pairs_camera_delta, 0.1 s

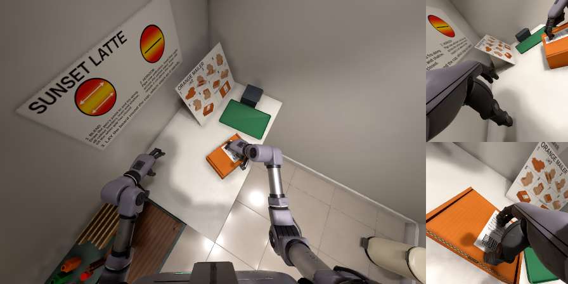R 121 66 809, 5 41 91, -66 -66 34, 82, tips 14 2 124, 26 105 123, 5 94 124, -11 40 66, -27 38 60. L -265 103 703, 8 12 99, -31 95 -9, 90, tips 15 6 124, 25 -99 125, 5 -99 125, -11 -40 66, -27 -38 60. Base. Camera 866, 0 -36 -93

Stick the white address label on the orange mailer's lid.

R: position x=+2 y=+4 z=+1 rotation rx=-0.4 ry=+0.2 rz=-0.1 grip=+1 thumb thumb_x=+0 thumb_y=-1 thumb_z=+0 index index_x=-1 index_y=-10 index_z=+2 middle middle_x=+0 middle_y=+8 middle_z=+0 ring ring_x=+0 ring_y=+0 ring_z=+0 little little_x=+0 little_y=+0 little_z=+0 | L: position x=+0 y=+0 z=+0 grip=-1 thumb thumb_x=+0 thumb_y=+0 thumb_z=+0 index index_x=+0 index_y=+0 index_z=+0 ring ring_x=+0 ring_y=+0 ring_z=+0 little little_x=+0 little_y=+0 little_z=-1 | base forward=+0 left=+0 turn_left=+0.0
